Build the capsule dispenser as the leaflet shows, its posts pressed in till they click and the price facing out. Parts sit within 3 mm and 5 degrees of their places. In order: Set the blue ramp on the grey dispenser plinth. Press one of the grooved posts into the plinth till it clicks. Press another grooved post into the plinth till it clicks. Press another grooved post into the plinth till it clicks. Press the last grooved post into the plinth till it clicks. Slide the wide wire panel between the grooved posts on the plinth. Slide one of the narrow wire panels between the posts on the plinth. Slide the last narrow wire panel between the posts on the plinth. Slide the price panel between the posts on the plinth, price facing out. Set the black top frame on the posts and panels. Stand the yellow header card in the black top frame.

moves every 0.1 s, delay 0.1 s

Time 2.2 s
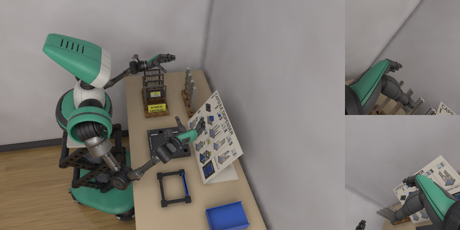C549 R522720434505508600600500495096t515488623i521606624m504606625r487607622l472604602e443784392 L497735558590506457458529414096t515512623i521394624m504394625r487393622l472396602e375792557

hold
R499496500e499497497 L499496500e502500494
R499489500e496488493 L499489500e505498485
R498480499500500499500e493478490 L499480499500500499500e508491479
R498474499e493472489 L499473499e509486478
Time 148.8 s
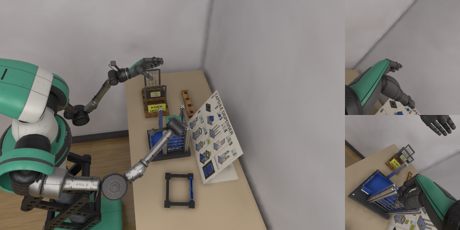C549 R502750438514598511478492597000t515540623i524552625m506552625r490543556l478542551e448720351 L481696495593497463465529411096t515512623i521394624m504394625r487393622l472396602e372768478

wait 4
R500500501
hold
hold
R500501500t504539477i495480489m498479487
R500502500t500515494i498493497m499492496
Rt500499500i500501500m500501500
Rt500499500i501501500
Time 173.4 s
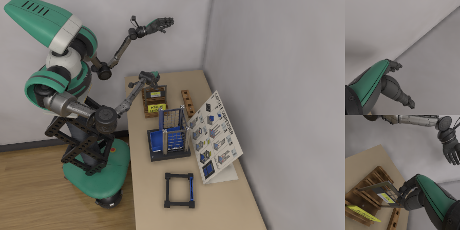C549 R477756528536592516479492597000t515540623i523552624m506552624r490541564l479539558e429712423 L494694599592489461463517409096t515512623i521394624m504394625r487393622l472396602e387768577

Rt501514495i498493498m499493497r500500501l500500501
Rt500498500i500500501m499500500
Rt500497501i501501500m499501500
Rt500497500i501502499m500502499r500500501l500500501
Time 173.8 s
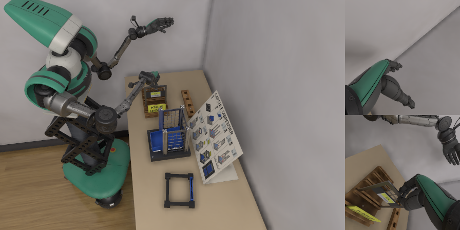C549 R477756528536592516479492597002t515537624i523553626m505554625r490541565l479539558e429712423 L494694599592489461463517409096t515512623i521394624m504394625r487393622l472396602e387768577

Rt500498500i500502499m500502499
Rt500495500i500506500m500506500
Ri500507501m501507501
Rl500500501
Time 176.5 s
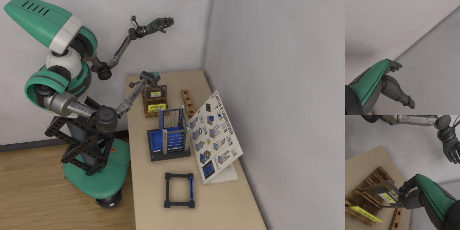C549 R477756528533593515479491597000t515541623i523553625m506553624r490540558l479539552e430712424 L494694599592489461463517409096t515512623i521394624m504394625r487393622l472396602e387768577

R499471500e502484499
R499465499m498475483r500501499l500501499e503480500
R499456499
R500449499
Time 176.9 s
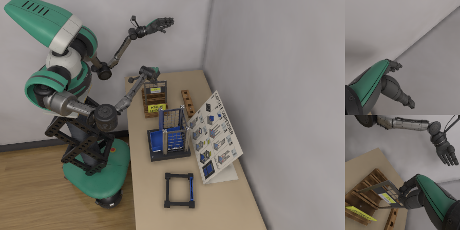C549 R477744528534593515479491597000t515541623i523553625m506553624r490541557l478541551e430705423 L494695599592489461463517409096t515512623i521394624m504394625r487393622l472396602e387769577

R500444499500501500500r500502499l500501500
R500445496499503500500e501472503
R501448489499507500500e497470496
R503452481500512500500e493472488
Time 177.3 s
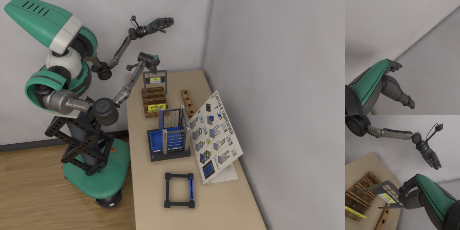C549 R477722526534593514482492598000t515541623i523553625m506553624r490543556l478542551e430694423 L494695599592489461463517409096t515512623i521394624m504394625r487393622l472396602e387769577

R504461475501516500500
R504472471500518500500
R505480470500519500500
R506486470500519500500
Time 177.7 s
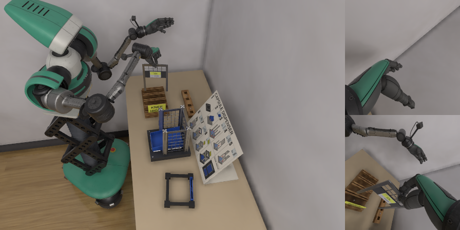C549 R479707516536593506505492600000t515541623i523553625m506553624r490543556l478542551e426686416 L494694599591489461463517409096t515512623i521394624m504394625r487393622l472396602e387769578

R506489471500519500500
R505490471500519500500
R505491470500519500500e487488485
R506492470500519500500e487488486
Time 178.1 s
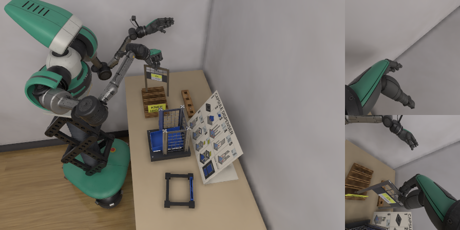C549 R481703503537593497531491595000t515541623i523553625m506553624r490543556l478542551e421682409 L494694599592489461463517409096t515512623i521394624m504394625r487393622l472396602e387769578

R506491470500519500500
R505491471500519500500
R505491471500519500500
R506491471500519500500
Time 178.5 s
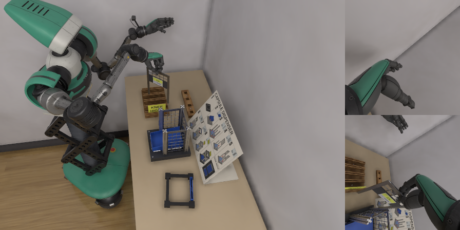C549 R484700490534593487556491582000t515541623i523553625m506553624r490543556l478542551e416679404 L494694599592489461463517409096t515512623i521394624m504394625r487393622l472396602e387769577

R506491470500519500500
R506491470500519500500
R506490471499519500500e492490496
R506491471499519500500e493491497
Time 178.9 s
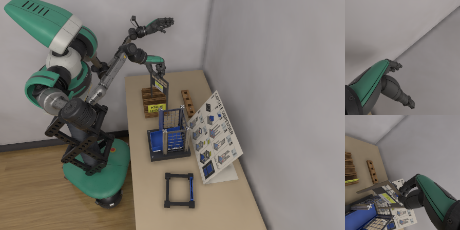C549 R486696478530593479576490564000t515541623i523553625m506553624r490543556l478542551e413676401 L494694599592489461463517409096t515512623i521394624m504394625r487393622l472396602e387769577

R506490471500519500500e494492498
R506491470500519500500e495494498
R507490470500519500500e496494499
R506492471500518500500e497494500
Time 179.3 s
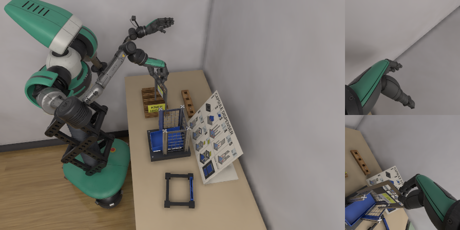C549 R488692465523593472590490541000t515541623i523553625m506553624r490543556l478542551e410673400 L494694599592489461463517409096t515512623i521394624m504394625r487393622l472396602e387769577

R505499476500516500500
R504506482499512500500t509547464i492471482
R503514490499507500500
R501518496
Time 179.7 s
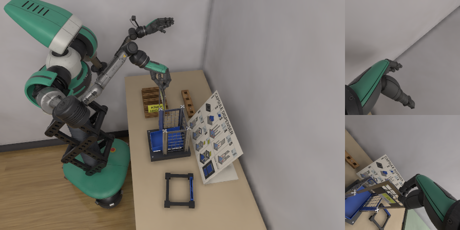C549 R490693455516593467597491522000t515541623i524553625m506553624r490543556l478542551e410674399 L494694599592489461463517409096t515512623i521394624m504394625r487393622l472396602e387769577

R500513499
hold
hold
hold
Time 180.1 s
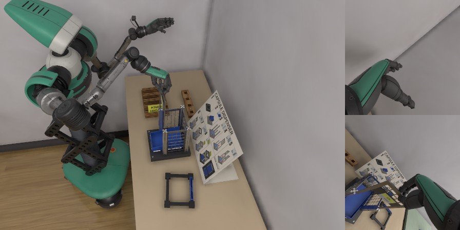C549 R491698455516593467597491521000t515541623i524553625m506553624r490543556l478542551e410675399 L494694599592490461463517409096t515512623i521394624m504394625r487393622l472396602e387769577

hold
R499500500500501499500
R498501500501501498500
R498501500501501497500
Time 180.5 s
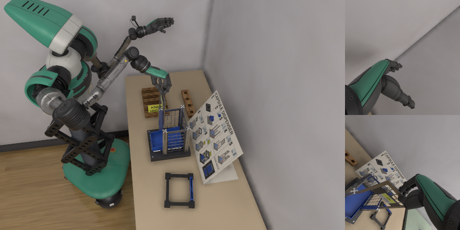C549 R490698455517593467597490521000t515541623i524553625m506553624r490543556l478542551e410675398 L494694599592489461463517409096t515512623i521394624m504394625r487393622l472396602e387769577

R498501500
R498501500500500499500
hold
R500500500
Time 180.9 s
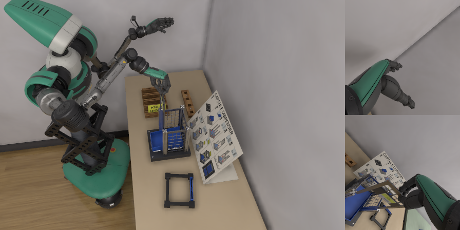C549 R490698455519593468597487520000t515541623i524553625m506553624r490543556l478542551e409676397 L494694599592489461463517409096t515512623i521394624m504394625r487393622l472396602e387769577

hold
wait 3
Rt509547465i492470481
hold
R500500499
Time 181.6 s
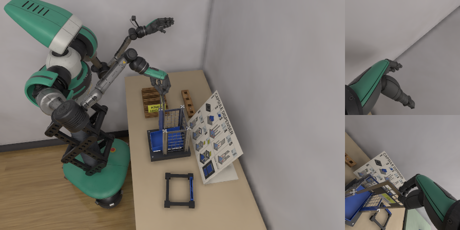C549 R490698455519593468597487520000t515541623i524553625m506553624r490543556l478542551e409676397 L494694599592489461463517409096t515512623i521394624m504394625r487393622l472396602e387769577

hold
hold
R500501500
R500503500
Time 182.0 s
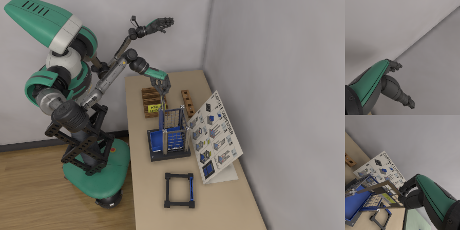C549 R490699455519593468597487520000t515541623i523553625m506553624r490543556l478542551e409676397 L494694599592489461463517409096t515512623i521394624m504394625r487393622l472396602e387769577

R500504500
R500505500
R500505500
R500505500
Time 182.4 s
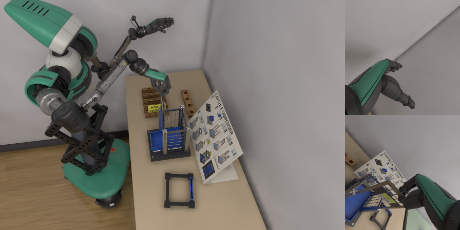C549 R490701455519593468597487520000t515541623i523553625m506553624r490543556l478542551e409677397 L494694599592489461463517409096t515512623i521394624m504394625r487393622l472396602e387769577

R500504500
hold
hold
hold
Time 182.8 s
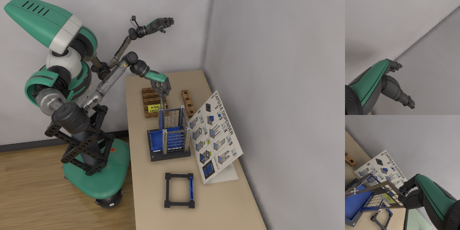C549 R490702455519593468597487520000t515541623i523553625m506553624r490543556l478542551e409678397 L494694599592489461463517409096t515512623i521394624m504394625r487393622l472396602e387769577

hold
R499504500
R499510500500499499500
R499514500
R499516500e498503497
